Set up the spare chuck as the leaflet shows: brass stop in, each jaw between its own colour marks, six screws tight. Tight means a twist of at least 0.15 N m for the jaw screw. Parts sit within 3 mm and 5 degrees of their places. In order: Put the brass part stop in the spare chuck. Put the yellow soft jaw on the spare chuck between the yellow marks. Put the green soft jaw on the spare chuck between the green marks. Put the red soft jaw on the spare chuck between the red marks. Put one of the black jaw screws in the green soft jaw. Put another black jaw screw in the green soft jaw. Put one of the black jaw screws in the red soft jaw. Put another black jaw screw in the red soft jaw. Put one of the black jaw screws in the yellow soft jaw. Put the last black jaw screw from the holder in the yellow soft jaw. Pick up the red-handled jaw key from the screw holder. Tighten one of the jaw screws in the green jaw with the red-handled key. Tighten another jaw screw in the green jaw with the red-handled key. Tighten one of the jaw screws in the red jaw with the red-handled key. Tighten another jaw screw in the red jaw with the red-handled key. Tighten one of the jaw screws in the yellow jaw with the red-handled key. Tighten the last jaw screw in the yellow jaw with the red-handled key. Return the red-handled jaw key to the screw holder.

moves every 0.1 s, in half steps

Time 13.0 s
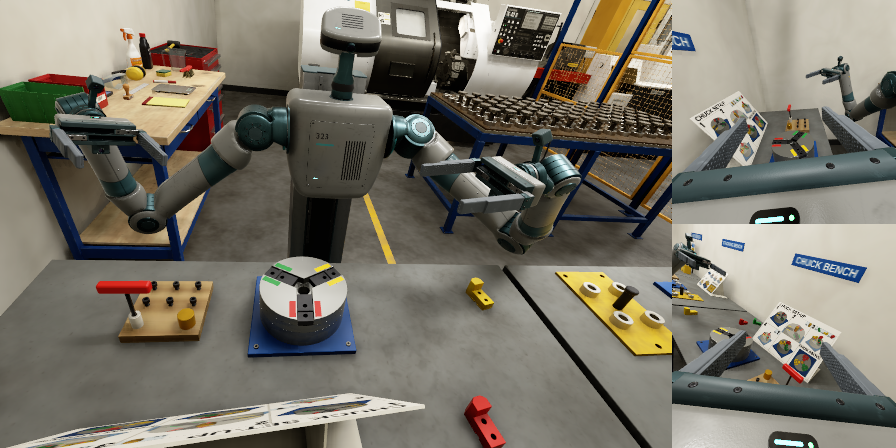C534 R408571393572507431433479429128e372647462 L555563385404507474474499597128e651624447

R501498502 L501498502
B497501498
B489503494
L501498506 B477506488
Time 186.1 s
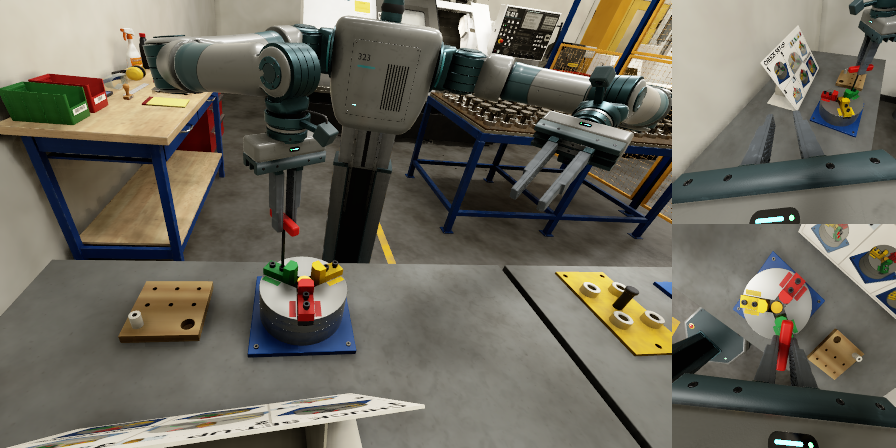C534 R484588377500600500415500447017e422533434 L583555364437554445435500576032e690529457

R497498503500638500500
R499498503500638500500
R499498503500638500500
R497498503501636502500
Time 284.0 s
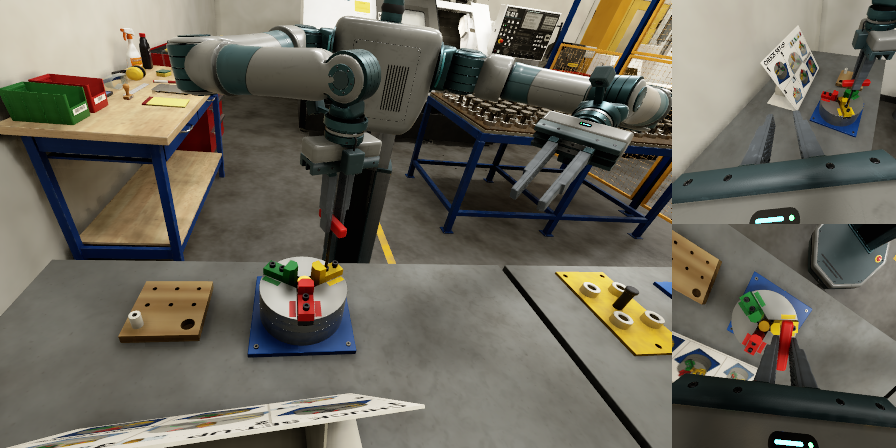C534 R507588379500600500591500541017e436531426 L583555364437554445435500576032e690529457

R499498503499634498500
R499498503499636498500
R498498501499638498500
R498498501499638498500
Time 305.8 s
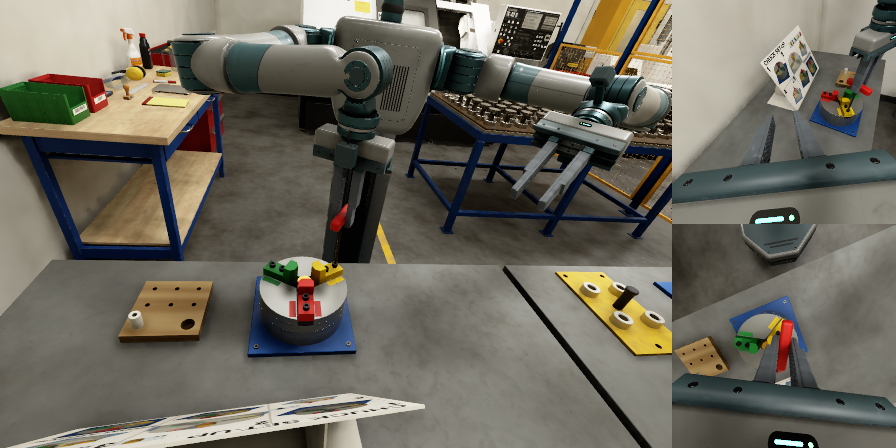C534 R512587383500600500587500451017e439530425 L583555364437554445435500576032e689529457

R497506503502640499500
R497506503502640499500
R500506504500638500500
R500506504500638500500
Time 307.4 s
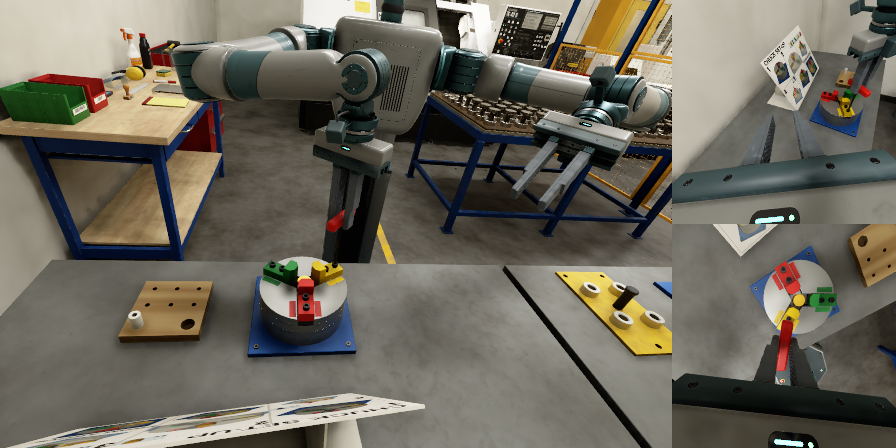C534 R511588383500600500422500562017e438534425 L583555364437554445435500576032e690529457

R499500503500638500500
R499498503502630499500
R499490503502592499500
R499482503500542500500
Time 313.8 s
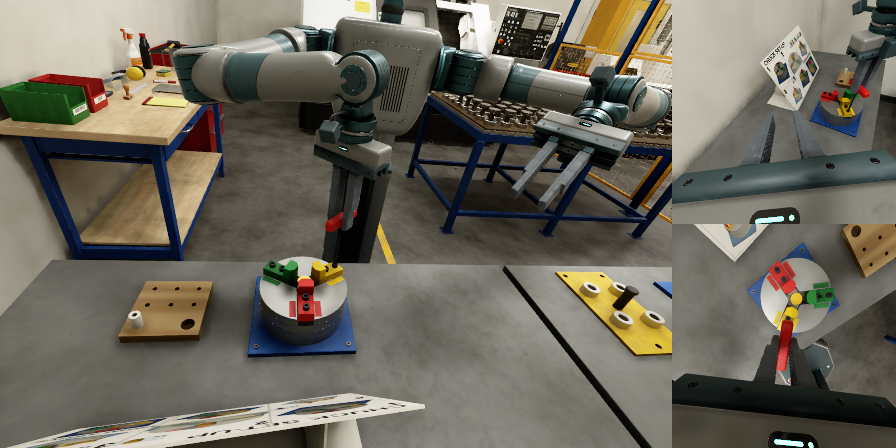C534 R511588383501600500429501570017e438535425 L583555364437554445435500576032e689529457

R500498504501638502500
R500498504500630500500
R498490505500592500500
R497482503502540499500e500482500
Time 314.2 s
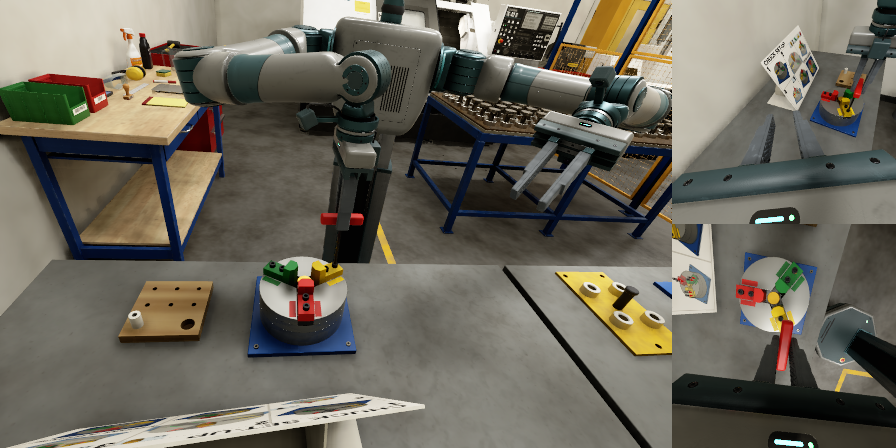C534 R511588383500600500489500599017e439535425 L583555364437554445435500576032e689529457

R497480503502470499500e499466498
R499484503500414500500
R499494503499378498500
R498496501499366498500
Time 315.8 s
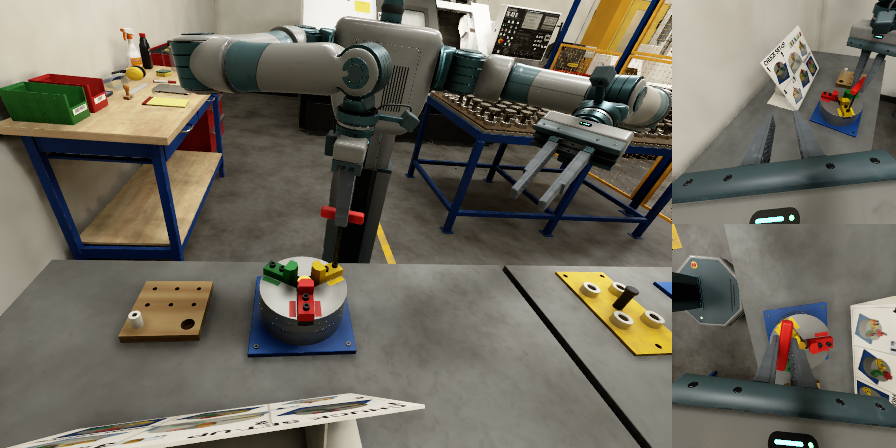C534 R512586383500600500492500400017e438530425 L583555364437554445435500576032e689529457

R499500503500362500500
R499498503499362498500
R499498503499362498500
R497498503499362498500
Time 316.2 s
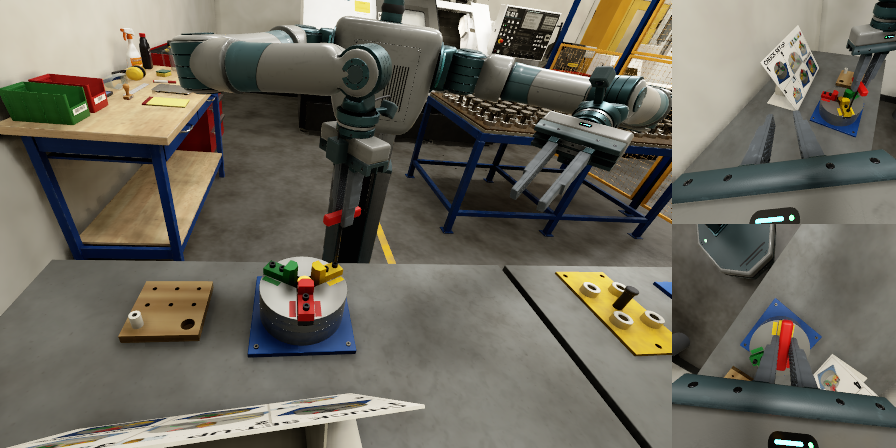C534 R512586383501600500568500427017e438530425 L583555364437554445435500576032e689529457

R497498503498362501500
R497498503498364501500
R499498503498362501500
R499498503500362500500
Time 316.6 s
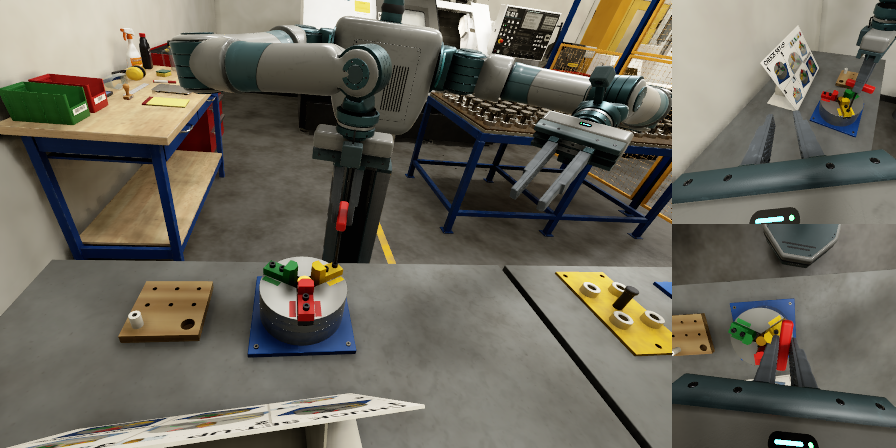C534 R512586383500600500600500500017e438530425 L583555364437554445435500576032e689529457

R496498502500362500500
R496498502500370500500
R496498502500408500500
R499498503500452500500
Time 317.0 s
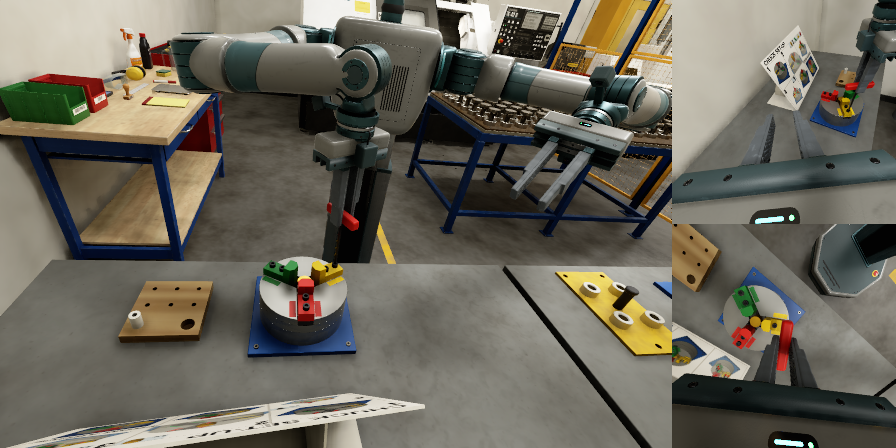C534 R511586383500600501580499560017e438529425 L583555364437554445435500576032e690529457

hold
hold
hold
R497500503497500499500
R497502503
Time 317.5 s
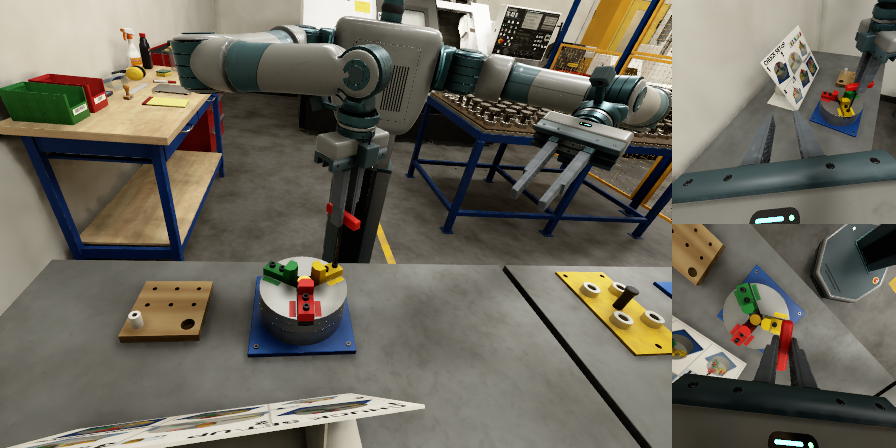C534 R512586383500600500575500566017e438529425 L583555364437554445435500576032e689529457

R497506503
R496510502500506500500
R497508503500544500500
R499504503500588500500
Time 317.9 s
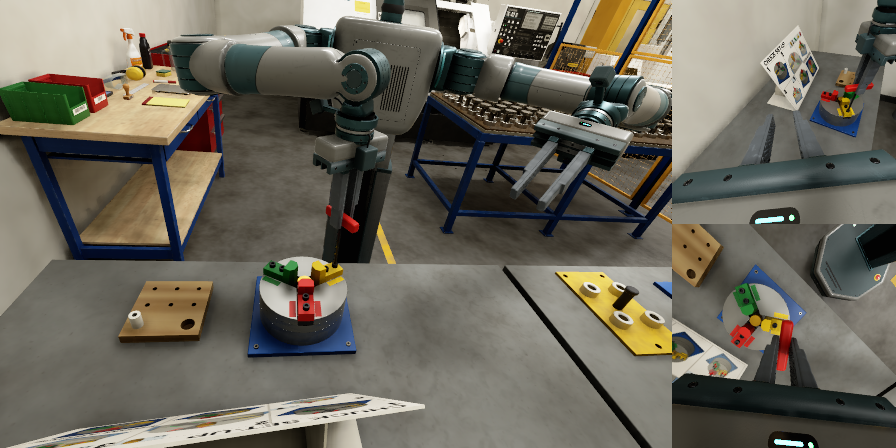C534 R511588383500600500580500561017e438530425 L583555364437554445435500576032e689529457

R499500503500622500500
R499498503500634500500
R499500503500638500500
R499500503499638498500
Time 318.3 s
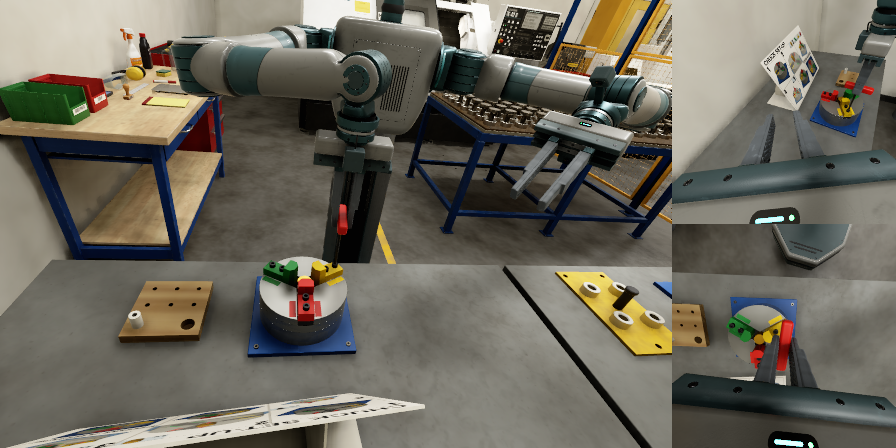C534 R512588383500600500599500490017e438531425 L583555364437554445435500576032e690529457

R498500501499638498500
R496500502499638498500
R498500501499638498500
R498500501500638500500
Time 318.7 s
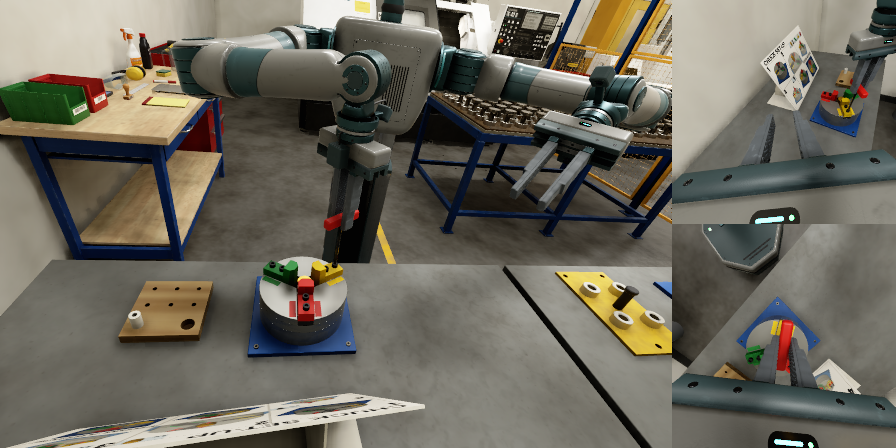C534 R512588383500600500560500420017e438532425 L583555364437554445435500576032e689529457

R498500501500638500500
R496498502500638500500
R497498503499638498500
R497498503499638498500
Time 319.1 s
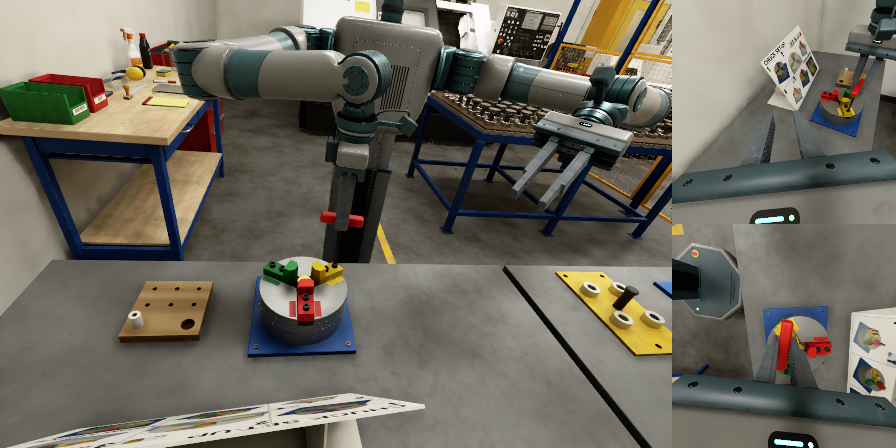C534 R512588383500600500482500402017e438533425 L583555364437554445435500576032e689529457

R497498503500638500500e504498498
R499500503500638500500
R499500503500638500500
R497500503500638500500
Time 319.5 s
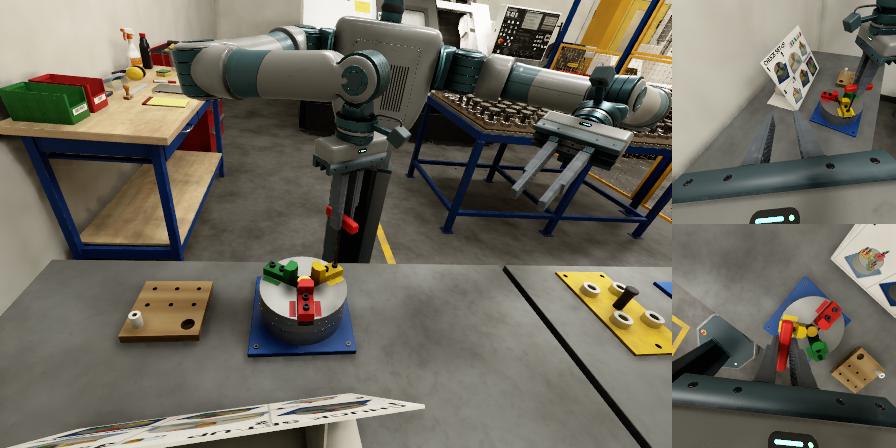C534 R512588383500600500416500447017e438533425 L583555364437554445435500576032e689529457

R497500503500638500500
R496500502500638500500
R497500503500638500500
R497500503500638500500
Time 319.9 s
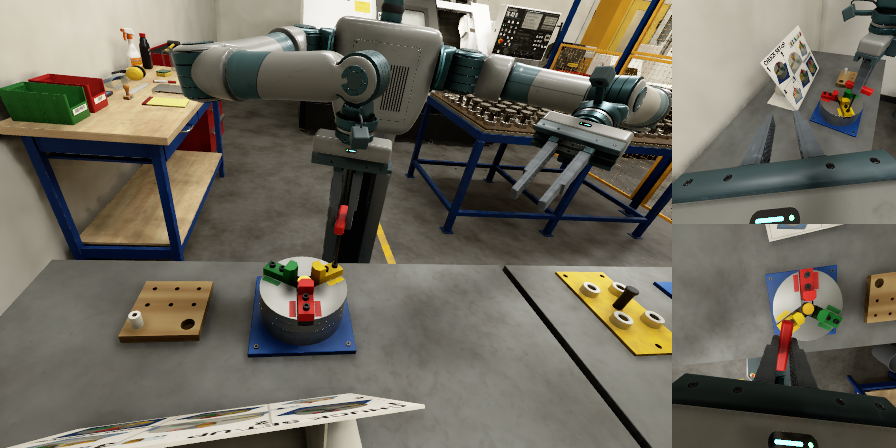C534 R511588383500600500403500526017e438534425 L583555364437554445435500576032e689529457

R497500503500638500500
R497500503500638500500
R497500503500638500500
R499498503500630500500
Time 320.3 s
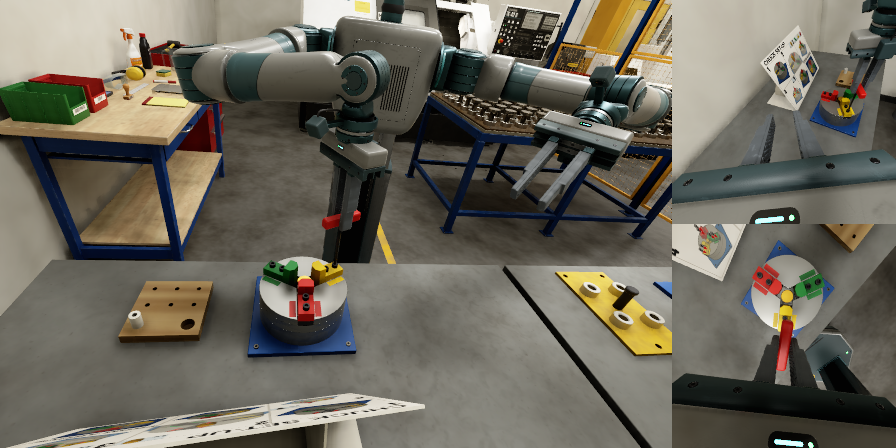C534 R511588383500600499453501588017e438535425 L583555364437554445435500576032e689529457

R499490503500592500500
R499482503500540500500
R497480503500470500500
R497484503500414500500
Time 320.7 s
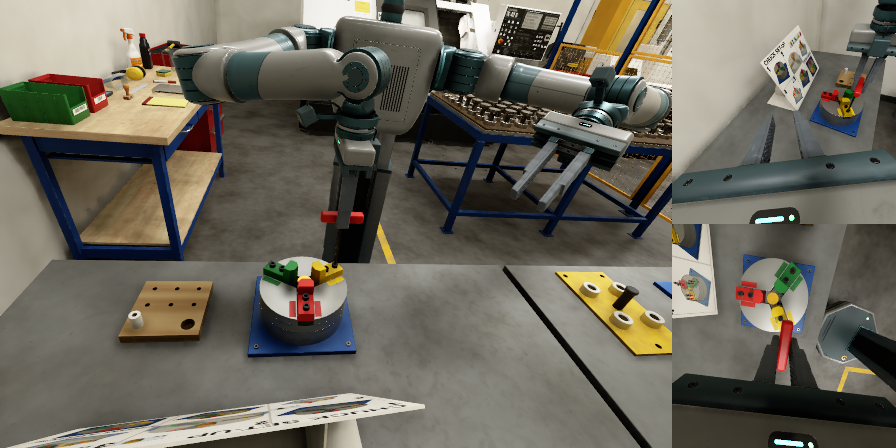C534 R511587383500600500489500599017e439534425 L583555364437554445435500576032e689529457

R497494503500378500500
R498498501500366500500
R498498501500364500500
R499498503500364500500
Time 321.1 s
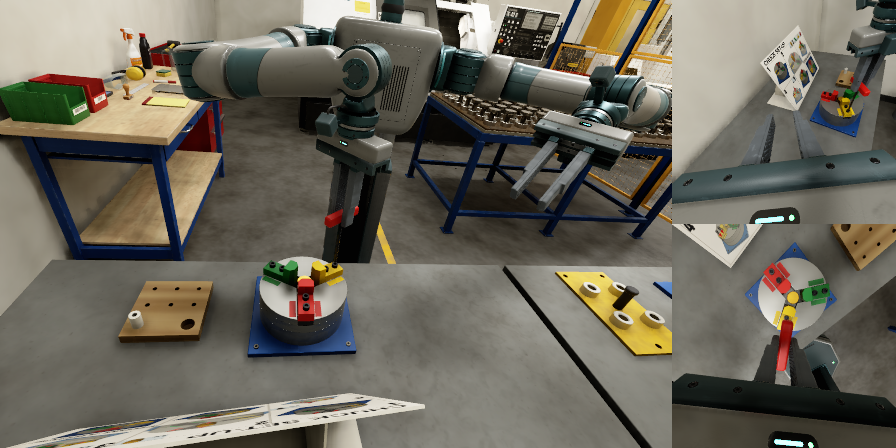C534 R511586383500600500421500562017e439533425 L583555364437554445435500576032e689529457

R499498503500362500500
R499498503499362498500
R499498503499362498500
R497498503499362498500
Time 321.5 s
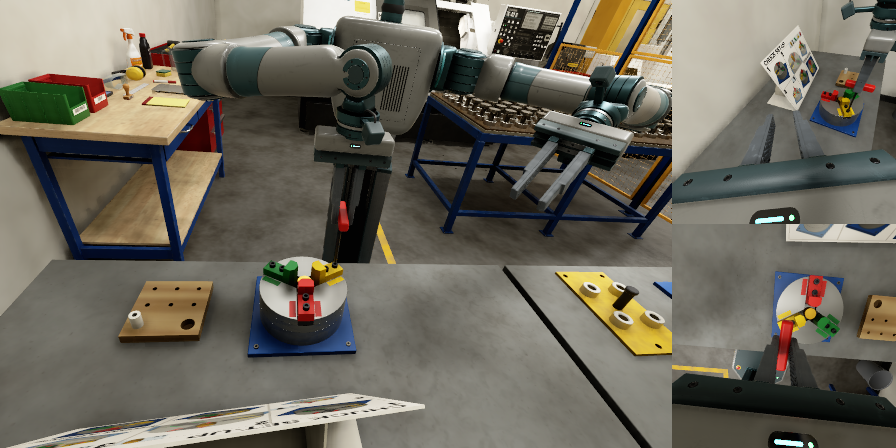C534 R512586383500600500401500484017e439532425 L583555364437554445435500576032e689529457

R497498503498362501500
R499498503498362501500
R499498503500362500500
R499498503500362500500
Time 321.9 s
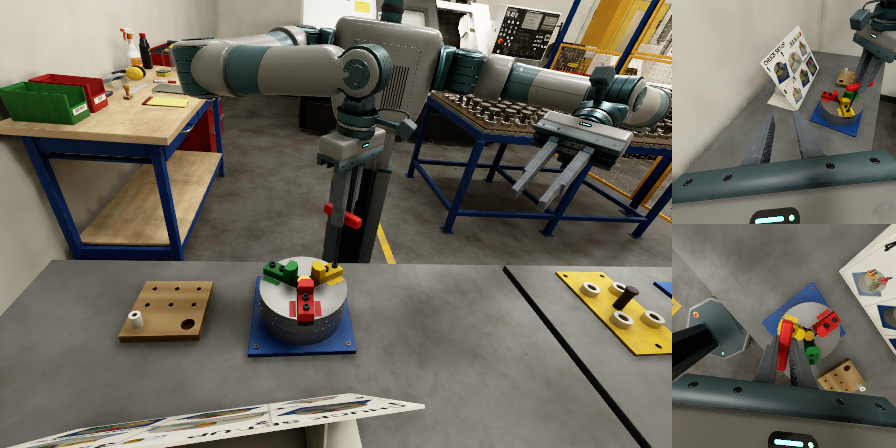C534 R512586383500600500436500423017e438532425 L583555364437554445435500576032e689529457

R497498503500362500500
R497498503500364500500
R497498503500362500500
R499498503500362500500
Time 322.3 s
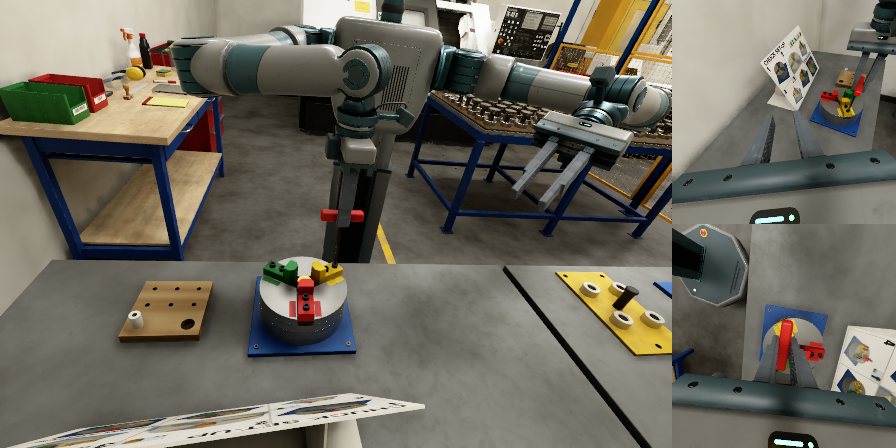C534 R512586383500600500523500403017e438531425 L583555364437554445435500576032e690529457

R499498503500362500500
R499498503500362500500
R497498503500362500500
R497498503500362500500
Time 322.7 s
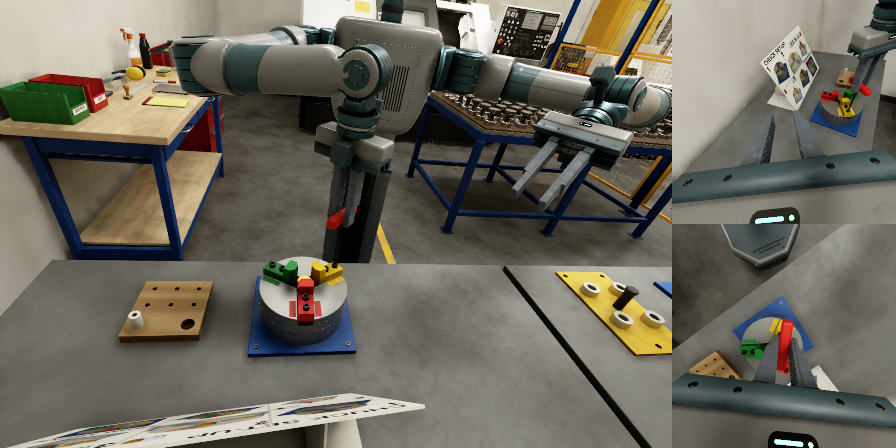C534 R512586383500600500582500442017e438531425 L583555364437554445435500576032e690529457

R497498503498362501500
R496498502498362501500
R496498502498362501500
R497498503500370500500
